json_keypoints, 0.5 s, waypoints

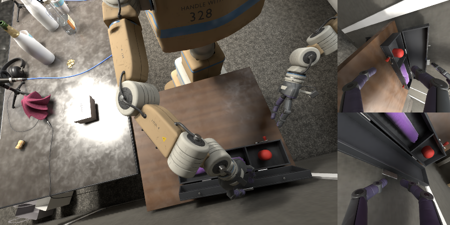R 629 -138 182, 48 35 -80, -48 87 9, 28, tips 0 -23 146, 0 22 147. L 469 102 99, 63 -54 -57, 43 -37 82, 80, tips 0 48 146, 0 -48 146. Base. Camera 526 -271 797, -34 -1 -94, 35 93 -14
{"right": {"points": [570.4, -179.9, 277.8, 640.0, -158.6, 179.4, 617.2, -116.9, 183.9], "thumb": [0.0, -22.7, 146.2], "index": [0.0, 21.7, 146.6]}, "left": {"points": [394.0, 165.9, 167.4, 490.4, 83.1, 140.4, 447.7, 120.3, 58.2], "thumb": [0.0, 48.3, 146.2], "index": [0.0, -48.2, 146.5]}, "base": [0.0, 0.0, 0.000]}

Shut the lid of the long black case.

{"right": {"points": [566.7, -174.7, 256.1, 639.9, -157.5, 159.6, 616.9, -115.5, 161.5], "thumb": [0.0, -22.4, 146.2], "index": [0.0, 21.2, 146.6]}, "left": {"points": [393.9, 166.1, 167.4, 490.3, 83.2, 140.5, 447.6, 120.4, 58.2], "thumb": [0.0, 48.5, 146.2], "index": [0.0, -47.6, 147.0]}}
